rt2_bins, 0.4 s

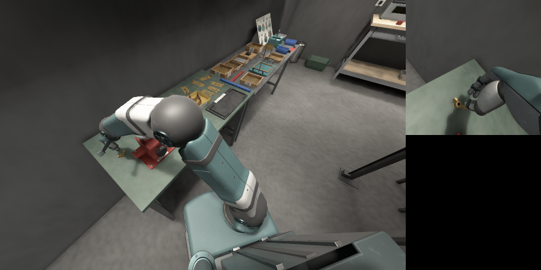R 465 481 74, 0 0 -100, 66 75 -1, 12, tips 16 36 123, 21 61 124, 4 65 125. Base. Camera 12 154 648, 59 -15 -79, -25 -97 0

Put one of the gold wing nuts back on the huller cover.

0 128 129 125 128 128 128 191 128 128 128 128 128 128 128 128 128 128 128 128
